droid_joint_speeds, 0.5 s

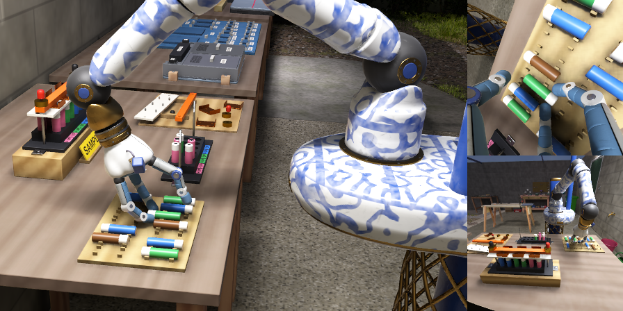R joints -22 55 -12 83 15 70 4, 471 130 29, -45 -2 -89, 89 0 -45, 52, tips 0 -61 147, 18 10 147, -18 11 146. Torso joints 590. Base. Camera 269 1100 557, 6 -92 -39, -99 -9 5

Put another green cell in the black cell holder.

[0.00, 0.00, 0.00, 0.00, 0.00, 0.01, 0.00, 0.86, 0.000, 0.057, 0.000, -0.021, -0.011, 0.000, 0.021, -0.013, 0.002, 0.000, 0.000, 0.000, 0.000]
